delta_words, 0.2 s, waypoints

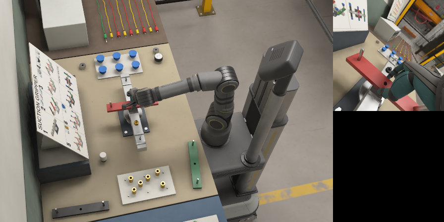R -75 1543 1100, -12 99 0, -21 -2 98, 17, tips 15 19 104, 13 60 105, 6 37 53. Base. Camera 2491, 4 82 57, 100 -5 0

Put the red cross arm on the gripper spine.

R down 6 close 15t504538482i506461480m500500500 B500500500
